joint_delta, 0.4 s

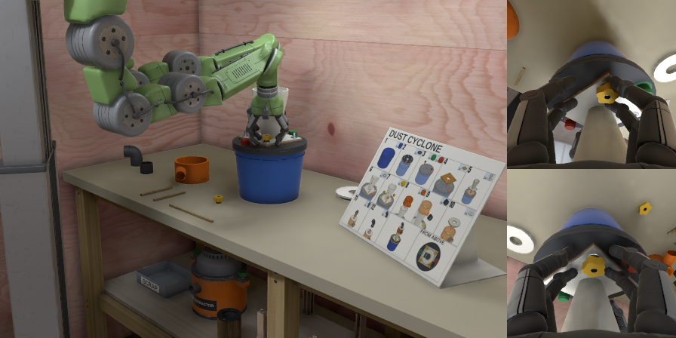R joints -32 16 72 20 50 -116 -91, 542 145 198, 9 28 -96, -96 29 0, 45, tips 19 -28 146, 18 33 146, -18 27 146, -18 -30 146. L joints 17 24 70 11 76 -150 -148, 571 294 207, -9 -26 -96, 95 -30 0, 45, tips 20 32 146, 18 -29 147, -18 -29 146, -18 29 146. Torso joints 705. Base. Camera 108 -1577 594, 21 94 -27, 98 -22 0

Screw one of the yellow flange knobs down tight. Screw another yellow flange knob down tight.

R497496517492505477512482t500507499i500491499m500494500r500509499 L501497518490510494506471t499485497i500520494m500521494r500479494 T499 B500500499
